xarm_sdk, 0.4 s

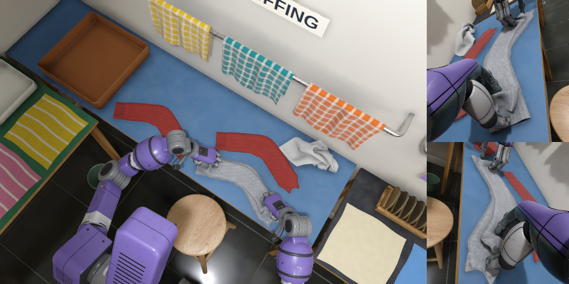R 598 -214 799, 0 0 -100, 50 87 0, 45, tips 15 17 124, 21 77 125, 4 77 125, -12 77 122. L 609 84 804, 0 0 -100, -52 85 0, 44, tips 15 -17 124, 21 -76 125, 4 -77 125, -13 -77 121. Base. Camera 283 -156 2126, 30 19 -93, 57 -82 1
right.set_servo_cartesian([597.9, -214.1, 798.9, -179.9, -0.2, 150.3])
right.set_gripper_position(395)
right.move_thumb(15.1, 17.1, 124.3)
right.move_index(21.0, 76.7, 125.5)
right.move_middle(4.3, 76.7, 125.2)
right.move_ring(-12.4, 76.8, 121.8)
left.set_servo_cartesian([609.4, 84.4, 803.9, 180.0, -0.1, -148.7])
left.set_gripper_position(391)
left.move_thumb(15.2, -17.2, 124.1)
left.move_index(21.0, -76.2, 125.1)
left.move_middle(4.0, -76.6, 124.8)
left.move_ring(-12.8, -77.2, 121.4)
base.move(0.0, 0.0, 0.0)

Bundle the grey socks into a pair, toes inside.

right.set_servo_cartesian([597.9, -213.9, 794.0, -179.9, -0.2, 150.3])
right.set_gripper_position(397)
right.move_thumb(15.0, 17.2, 124.3)
right.move_index(21.0, 77.2, 125.2)
right.move_middle(4.0, 77.0, 125.3)
right.move_ring(-12.3, 76.2, 121.7)
left.move_thumb(15.1, -16.4, 124.3)
left.move_index(21.0, -76.0, 125.1)
left.move_middle(3.5, -77.1, 124.7)
left.move_ring(-12.4, -76.4, 121.5)
